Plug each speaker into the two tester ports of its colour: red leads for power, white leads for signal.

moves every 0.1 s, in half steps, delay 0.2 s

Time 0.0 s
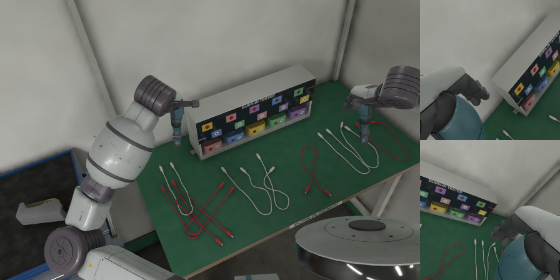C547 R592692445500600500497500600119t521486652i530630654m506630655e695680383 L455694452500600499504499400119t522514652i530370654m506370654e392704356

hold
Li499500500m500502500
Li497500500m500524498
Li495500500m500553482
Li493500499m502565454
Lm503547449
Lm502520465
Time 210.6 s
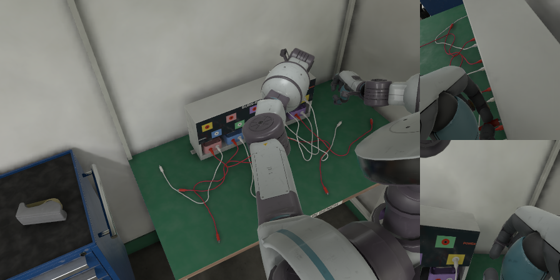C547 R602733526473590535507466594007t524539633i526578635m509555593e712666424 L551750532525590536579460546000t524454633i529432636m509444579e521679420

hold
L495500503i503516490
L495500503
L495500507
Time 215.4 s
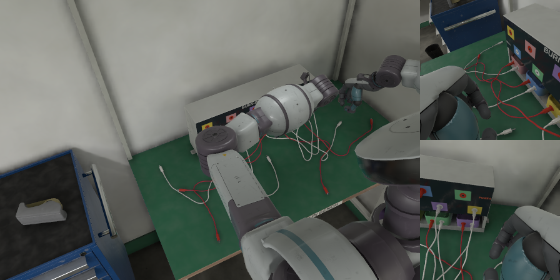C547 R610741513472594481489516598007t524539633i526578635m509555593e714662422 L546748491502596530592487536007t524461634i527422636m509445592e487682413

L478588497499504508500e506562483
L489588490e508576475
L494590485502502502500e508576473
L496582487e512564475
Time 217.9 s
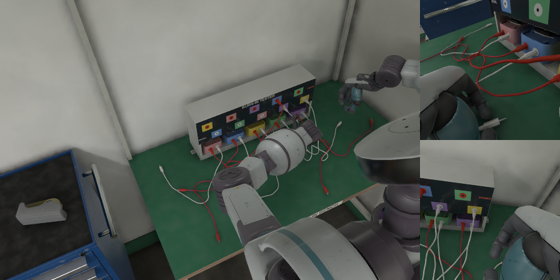C547 R610741513472594481489517598007t524539633i526578635m509555593e714662422 L537795492494596529595497532007t524461634i527422636m509445592e497714402

L500504500
L500504500
Li499500500
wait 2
Lt500497500i500504500
Lt500495500i501505500
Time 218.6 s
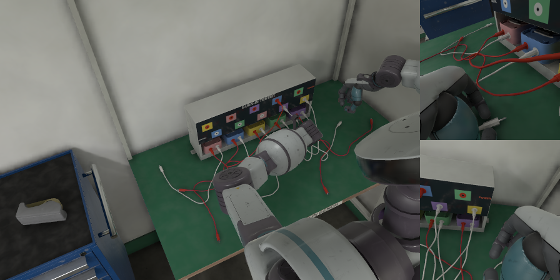C547 R610741513472594481489517598007t524539633i526578635m509555593e714662422 L537795493494596529595497532007t524461633i526423635m509445592e497714402

Li501505500
Lt500497500i501505500
Lt500497500i501505500
Lt500501500i499500500
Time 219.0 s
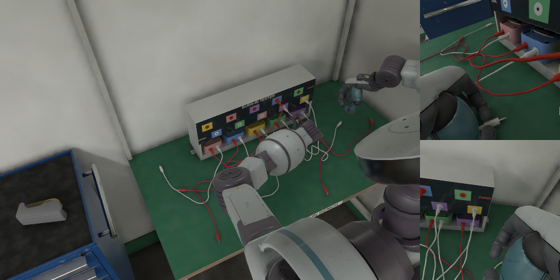C547 R610741513472594481489517598007t524539633i526578635m509555593e714662422 L537795492494596529595497532000t524457633i527428635m509445592e497715402

Lt500496497i500505497m500500499
Lt501490494i502510493m500501496
Lt502485492i503515491
Lt502486493i503513493m500500496
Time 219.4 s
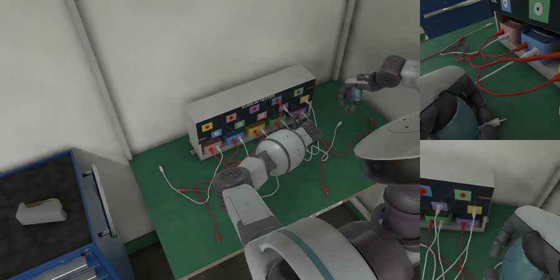C547 R610741513472594481489517598007t524539633i526578635m509555593e714662422 L537795492494596529595497532000t524456632i527430635m509445592e497715402

Lt501489495i501511495m500500496
Lt501493497i498507497m500500496
L500500500t501494498i498505498m500500496
Lm500500496
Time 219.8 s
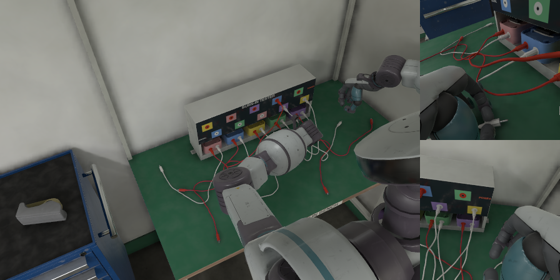C547 R610741513472594481489516598007t524539633i526578635m509555593e714662422 L537795492494596529595497532000t524455632i529431635m509446586e497715402

Lm500500496
hold
Li501506497m500499497
L500500500
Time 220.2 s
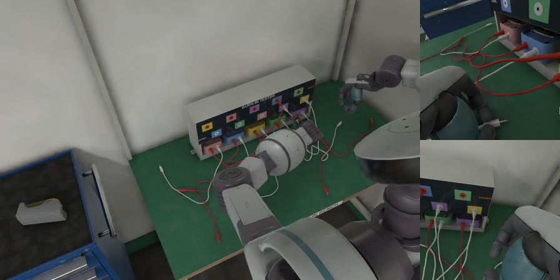C547 R610741513472594481489517598007t524539633i526578635m509555593e714662422 L537795492494596529595497532000t524456633i528431635m509446581e497715402

L500498500
L500492500
L500484500
L496470499500500498500
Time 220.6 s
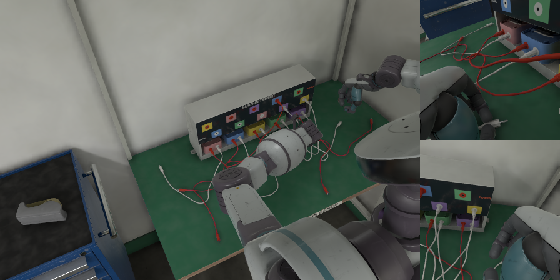C547 R610741513472594481489517598007t524539633i526578635m509555593e714662422 L537795492494596529595497532000t524456633i528431635m509445579e497715402

L494454501
L490434501
L490420501500500498500e467466507
L486408500t502492496m500499500e461460507
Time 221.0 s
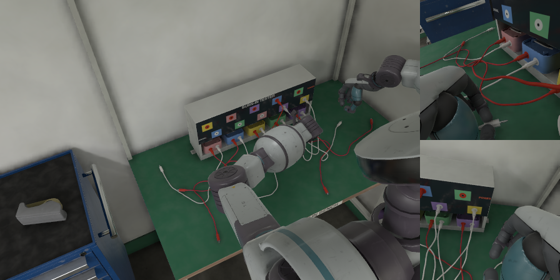C547 R610741513472594481489516598007t524539633i526578635m509555593e714662422 L536787493495596529595496532000t524456633i528431635m509445579e494713402

L482398499500500498500t502491495i501508495e461456507
L478400499501498496500t503489495i502510495e459460504
L468404500501498494500t502487494i502511494e451462501
L454418500501496490500t503486493i503513492e443468492
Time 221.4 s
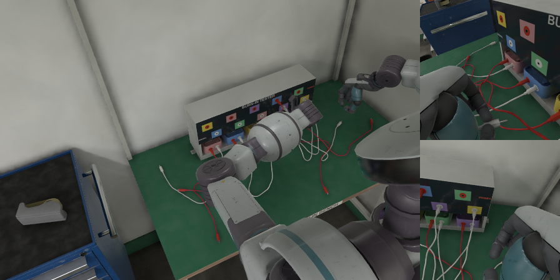C547 R610741513472594481489517598007t524539633i526578635m509555593e714662422 L533767492496595530595494531000t524455632i527431635m509444579e486705404

L437430499504496486500t503485492i503514491e432474480
L421442501507494481500i501515491e422482467
L405460499507494477500t502489494i499511493m500500499e414494454
L397478498509492477500t501492496i501508495e415502444
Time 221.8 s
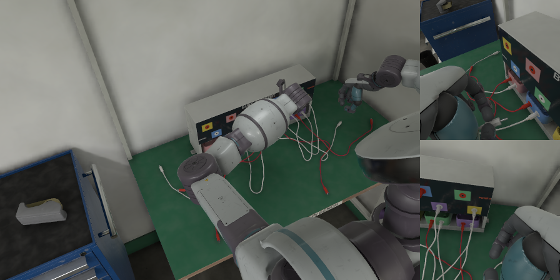C547 R610741513472594481489516598007t524539633i526578635m509555593e714662422 L523750492503595533593485534000t525455632i528431635m509444579e474698402

L401492498509492477500t501494497i500507496e422508440
L413506500509494479500i501506496e437512445
L428526498506496483500e450518451
L443542500506496489500t501493497i501507496e467522459
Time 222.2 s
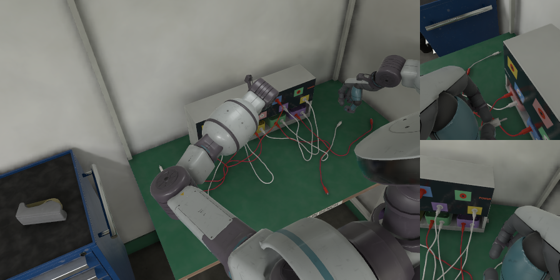C547 R610741513472594481489516598007t524539633i526578635m509555593e714662422 L503746493517591539587468537000t525455633i527431635m509444578e457698391

L460558500503496492500t501494498i501506497e482524469
L472562500503498496500t501493497i501507496m500500501
L480554499
L486542498t502492496i502509495
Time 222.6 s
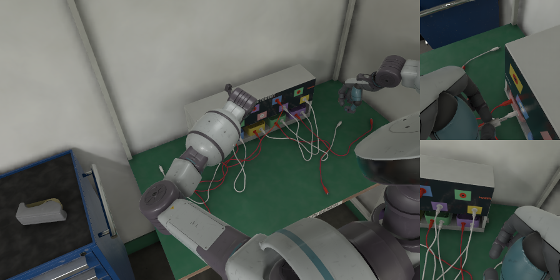C547 R610741513472594481490517598007t524539633i526578635m509555593e714662422 L492756492523588542583460539000t525455633i527431635m509444578e450702383

L492530499t501494497i501506496
L496516499i501506497
L500506500500500498500
L500502500
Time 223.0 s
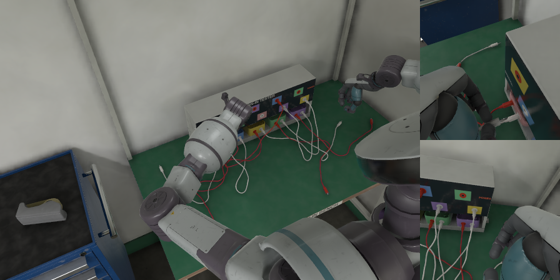C547 R610741513472594481489516598007t524539633i526578635m509555593e714662422 L489764492523588543583460538000t525455633i527431635m509444579e449706380

hold
hold
L497502510506494503500
L493502519509488505500
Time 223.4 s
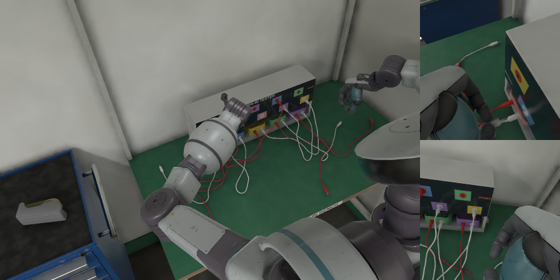C547 R610741513472594481489517598007t524539633i526578635m509555593e714662422 L489764493524587543583459538000t525455633i527431635m509444579e449707379

L490504527509486505500
L490502529509488505500e512496514
L491500523506492503500
L492498517
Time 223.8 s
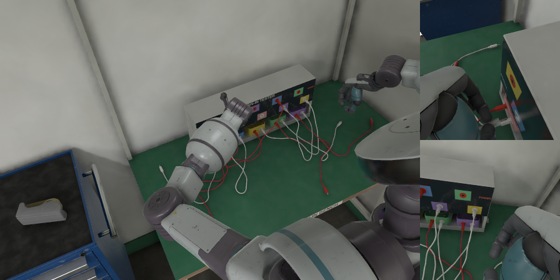C547 R610741513472594481489517598007t524539633i526578635m509555593e714662422 L488765497518585549581459542000t525455633i527431635m509444579e451707381

L492498513
L495500509
L497500506
L499500506
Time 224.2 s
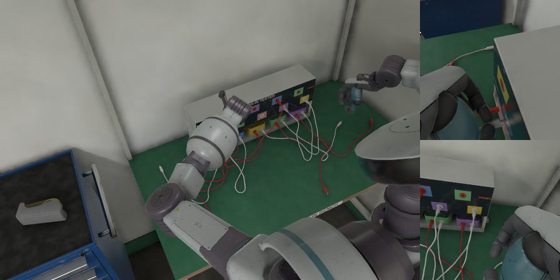C547 R610741513472594481489517598007t524539633i526578635m509555593e714662422 L486765501516585551580459543000t524455633i527431635m509444579e453706383

Lt502493497i502508496
Lt502491496i502510494
Lt502489495i502511493
L498498502t502488494i502513492
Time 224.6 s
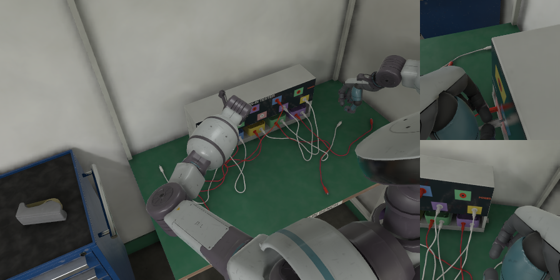C547 R610741513472594481489516598007t524539633i526578635m509555593e714662422 L486765501516585551580459543000t524455632i528431635m509444579e453706383

Lt503485493i503515491
L498500502
L497500504t503484492i503516490
hold
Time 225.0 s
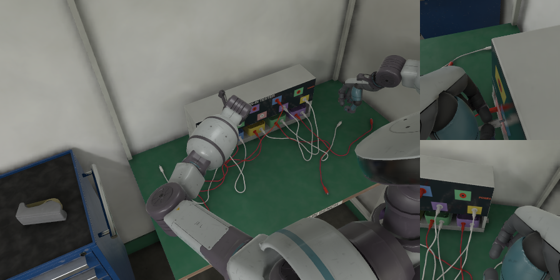C547 R610741513472594481489516598007t524539633i526578635m509555593e714662422 L486765501516585551580459543000t524454633i528431635m509444579e453706383

L497496506
L497496508
L496496512
L496498512
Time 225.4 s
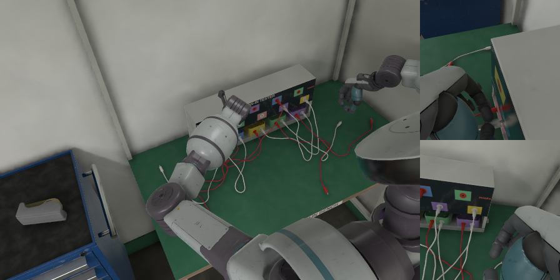C547 R610741513472594481489516598007t524539633i526578635m509555593e714662422 L485765501516585551580459543000t524454633i530431636m509444579e453706383

R500502500 L494496511
L494496515
L494496517
L492496517
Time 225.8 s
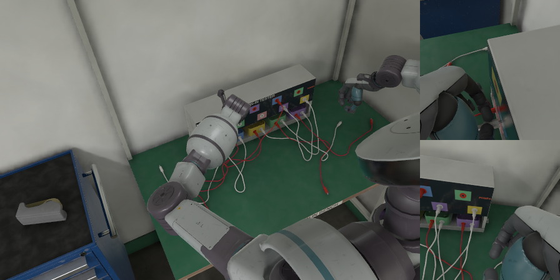C547 R610741513472594481489516598007t524539633i526578635m509555593e714662422 L485765502516585551580459544000t523454633i530431636m509444579e454706384

L492496517
L494498515
hold
hold
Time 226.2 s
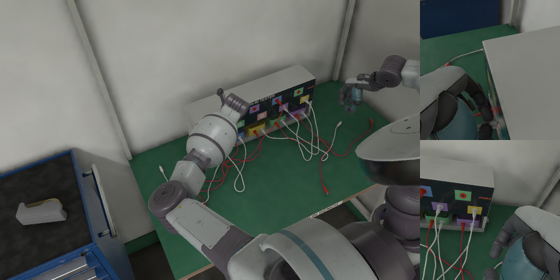C547 R610741513472594481489516598007t524539633i526578635m509555593e714662422 L484764504516585551580459544000t521453632i530430636m509444579e455706385

L494500511504500503500
L494500511504498503500
L494500513504498503500
L494500513504498501500
hold
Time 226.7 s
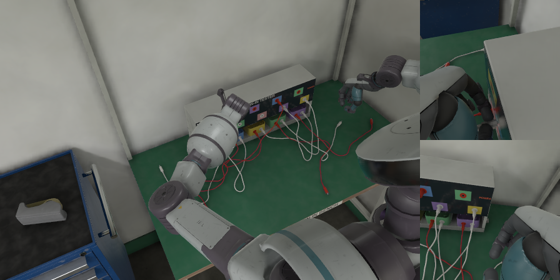C547 R610741513472594481489516598007t524539633i526578635m509555593e714662422 L484765504514584552580459544000t521453632i530431636m509444579e455706385

L494500513502500500500
hold
hold
R490496499 L494500511t503492496i500509495
R477490495 Lt500501500i500501500
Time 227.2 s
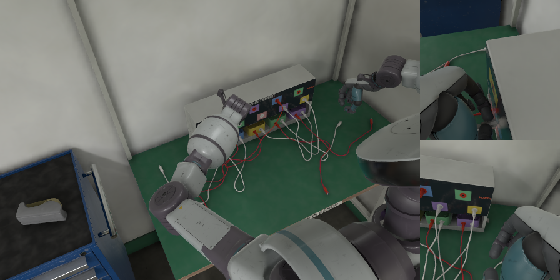C547 R610741512472594481489516598007t524539633i526578635m509555593e714662422 L484765504513583554579459545000t521453632i530430636m509444579e455707385

R458486486500502500500 L497500508i500499500
R439488477 L499500504
R416488464502502500500 L500502498t501501500i500499500
R401488454502504500500e466514538 L501500496t500502500i500499500
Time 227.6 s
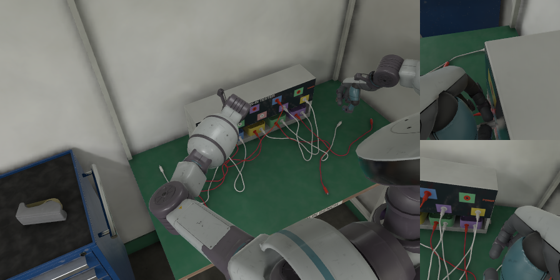C547 R606739511472594481490516598007t524539633i526578635m509555593e713662423 L484764505513583554579459544000t520454632i529430636m509444579e455706385

R390492448502504498500e457518546 L501496496t500506501i500494500m500500501
R386498448504504499500e448524551 L499492494t502509502i499491500m500501506
R384502445 L499482490t503505501i498494500m500500507e486488496
R385502443502502500500 L500476484t503501500i498498500m500500507
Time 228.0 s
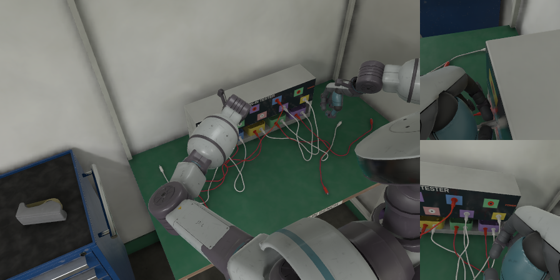C547 R586737502472594484493515599007t524539633i526578635m509555593e706666431 L484764504514583554580459544001t520457632i529427636m509444579e455707384

R385500443502504500500 L501462480500502500500i498501500m499500507
R385502443502504500500 L498452473498504500500m499501506
R382504445504504501500e405534557 L488438470498506502500m500501505
R382504447e395532556 L476430468498508502500m500500502
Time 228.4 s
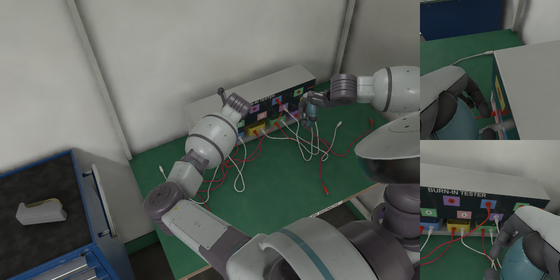C547 R562737491471595486495513599007t524539633i526578635m509555593e692673442 L484759501514583554580459544008t524461633i527422636m509445588e451705383

R381504453502502498500e388534551 L458426468496512501500m500500501
R381504459502504498500e380536546 L438428469495518503500
R378504465504504501500e373530541 L416434468495522505500
R375508466504504501500e370530534 L402446464493524505500
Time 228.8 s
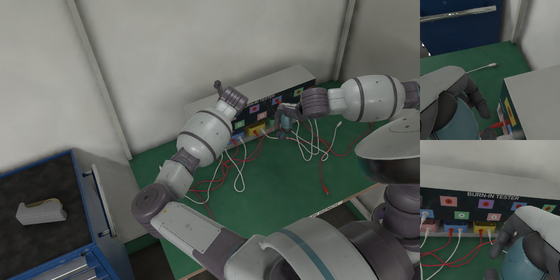C547 R537738480471595489497511599007t524539633i526578635m509555593e670680454 L480746494515584552583461540007t524461633i526422636m508445592e443699378

R375508470e367528528 L394454461493526505500
R374504474504504501500e364522519 L390454460495528507500e435454430
R376506475e365520511 L389464458493528507500e442458427
R375506472504504501500e364518503 L388466460495528507500e448460426
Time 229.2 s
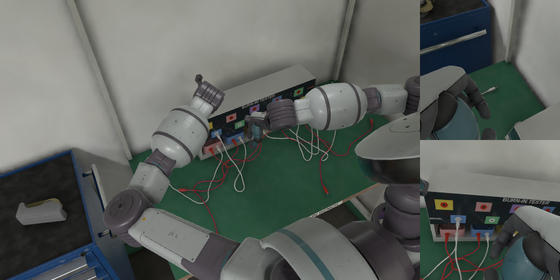C547 R511739473471595491500509600007t524539633i526578635m509555593e643687461 L461733487520587545590466526007t524461633i526422636m508445593e430690367

R375506472504504501500e365514495 L387470458495526509500e452464425
R377508473504504501500e368512490 L385474458497526510500e458468425
R384514476504504501500e379512483 L387476458497528510500e462472426
R396524479e392514477 L387480458497528510500e468474427
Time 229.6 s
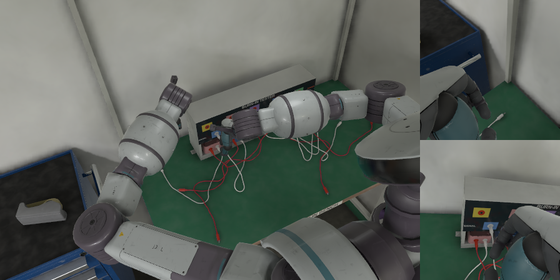C547 R485741468471595494503507600007t524539633i526578635m509555593e614690463 L437727478523590537596472509007t524461633i526422636m508445593e418682351

R416538482504502501500e413518474 L392484461497526510500e473476432
R435550487e435524475 L398484463499524508500e478478438
R459570490e457534476 L418490468499522508500
R475584494e475540476 L435492475499516506500
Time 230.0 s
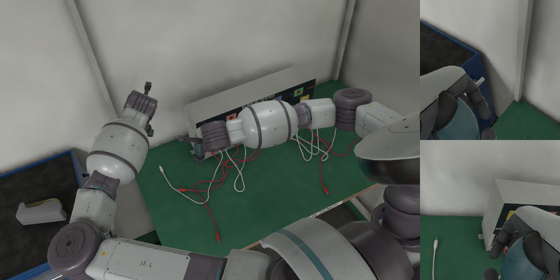C547 R463746463471596496505505600007t524539633i526578635m509555593e591693458 L414723469524593529597478490007t524461633i526422636m508445593e411676337

R486592498502502502500e485542476 L456494486499512504500
R490596499e487544476 L473494492501508504500
R490596497e487544474 L488500496
R491592495e487542474 L496500497
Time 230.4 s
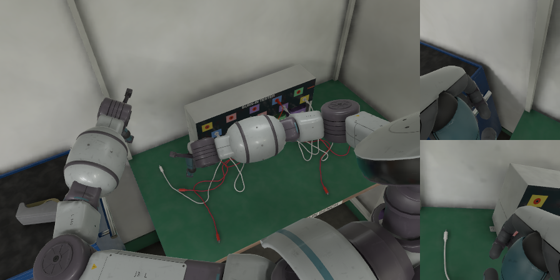C547 R455762461471596497506504600007t524539633i526578635m509555593e584700453 L399721463524594525596482477007t524461633i526422636m508445593e409673328

R492574497e489532478
R495564495
R498546498
R498528500
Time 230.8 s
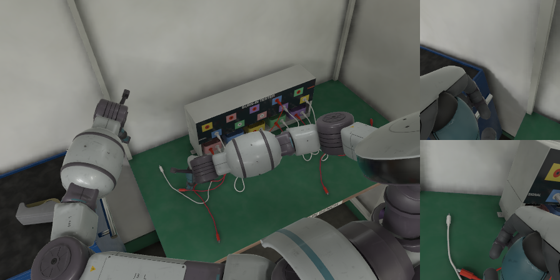C547 R453780461471596498506504600007t524539633i526578635m509555593e581708448 L397721463523594525596483476007t524461633i526422636m508445593e408673327

R498512502
hold
hold
hold
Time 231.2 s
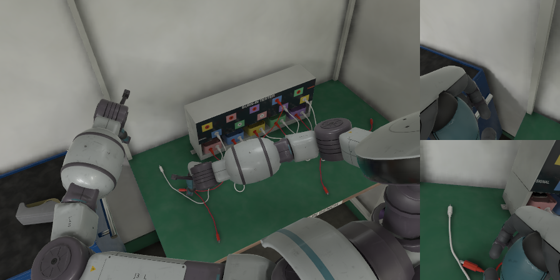C547 R452787460471596498506504600007t524539633i526578635m509555593e580712445 L398721463523594525596483476007t524461633i526422636m508445593e408673327

R486508500502502498500
R474518498502504498500
R474522496
R488522500500502500500e483504490
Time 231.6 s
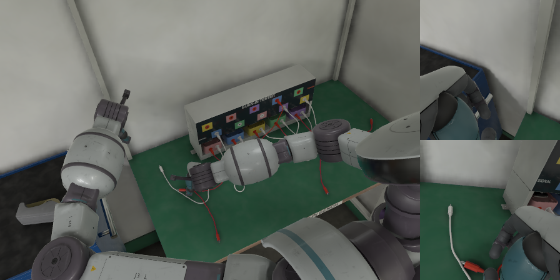C547 R451788460471596499507503600007t524539633i526578635m509555593e579712445 L398721463523594525596483476007t524461633i526422636m508445593e408673327

R496520501
R500518502
R494514501
R486506502
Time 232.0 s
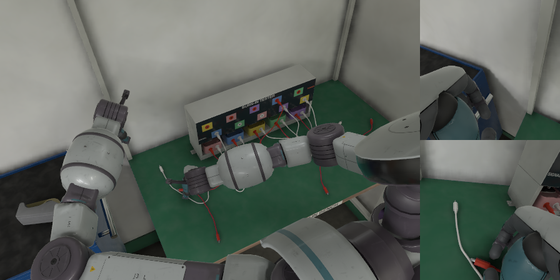C547 R448793460471596499508503600007t524539633i526578635m509555593e574713442 L397721463523594525596483476007t524461633i526422636m508445593e408673327

R482500501
R484502500
R494504499
R504506501
